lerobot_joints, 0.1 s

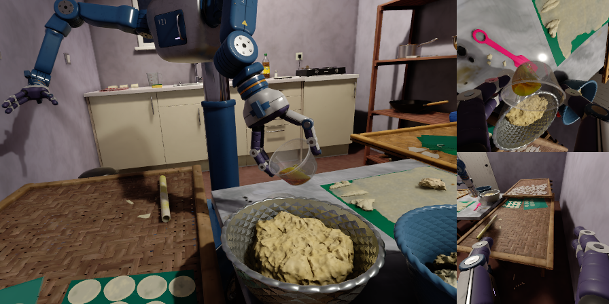R joints 113 44 82 64 -61 -58, 598 -317 248, 50 78 -37, 84 -54 -3, 126, tips 0 -75 146, 12 74 147, -12 74 147. L joints 110 41 72 -72 -38 -58, 504 633 145, -6 48 -87, -18 86 49, 78, tips 0 50 145, 12 -43 147, -12 -47 147. Torso joints 788. Camera 989 829 321, -78 -56 -29, -57 82 -6
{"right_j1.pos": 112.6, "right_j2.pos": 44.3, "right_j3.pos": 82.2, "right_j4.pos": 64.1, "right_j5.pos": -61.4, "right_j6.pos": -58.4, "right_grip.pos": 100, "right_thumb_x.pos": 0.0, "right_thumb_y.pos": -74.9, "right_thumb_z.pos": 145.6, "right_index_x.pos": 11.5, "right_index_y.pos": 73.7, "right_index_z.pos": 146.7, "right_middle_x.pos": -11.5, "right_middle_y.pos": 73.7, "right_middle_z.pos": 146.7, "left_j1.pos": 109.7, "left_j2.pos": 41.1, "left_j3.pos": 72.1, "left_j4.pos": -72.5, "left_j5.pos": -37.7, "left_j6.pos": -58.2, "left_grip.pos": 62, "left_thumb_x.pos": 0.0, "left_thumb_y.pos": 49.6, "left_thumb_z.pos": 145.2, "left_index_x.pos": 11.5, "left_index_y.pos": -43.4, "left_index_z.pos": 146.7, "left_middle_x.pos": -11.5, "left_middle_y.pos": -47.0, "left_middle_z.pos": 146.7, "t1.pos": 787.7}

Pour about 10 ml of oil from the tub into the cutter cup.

{"right_j1.pos": 112.6, "right_j2.pos": 44.3, "right_j3.pos": 82.2, "right_j4.pos": 64.2, "right_j5.pos": -61.4, "right_j6.pos": -58.5, "right_grip.pos": 100, "right_thumb_x.pos": 0.0, "right_thumb_y.pos": -74.9, "right_thumb_z.pos": 145.6, "right_index_x.pos": 11.5, "right_index_y.pos": 73.6, "right_index_z.pos": 146.8, "right_middle_x.pos": -11.5, "right_middle_y.pos": 73.6, "right_middle_z.pos": 146.8, "left_j1.pos": 106.7, "left_j2.pos": 40.3, "left_j3.pos": 68.1, "left_j4.pos": -70.4, "left_j5.pos": -39.4, "left_j6.pos": -65.3, "left_grip.pos": 50, "left_thumb_x.pos": 0.0, "left_thumb_y.pos": 44.8, "left_thumb_z.pos": 145.3, "left_index_x.pos": 11.5, "left_index_y.pos": -39.0, "left_index_z.pos": 146.5, "left_middle_x.pos": -11.5, "left_middle_y.pos": -41.6, "left_middle_z.pos": 146.7, "t1.pos": 787.8}
